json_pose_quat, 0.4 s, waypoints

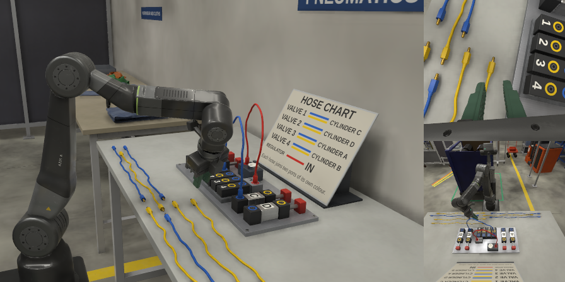R 485 -105 97, 3 51 -86, 93 29 21, 24. Base. Camera 69 -1106 551, 39 87 -30, 92 -40 2
{"arm": {"position": [0.485, -0.105, 0.097], "rotation": [0.136, -0.550, -0.792, -0.226], "gripper": 0.024}, "base": [0.000, 0.000, 0.000]}

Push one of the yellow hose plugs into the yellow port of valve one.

{"arm": {"position": [0.484, -0.106, 0.054], "rotation": [0.274, -0.644, -0.662, -0.267]}}
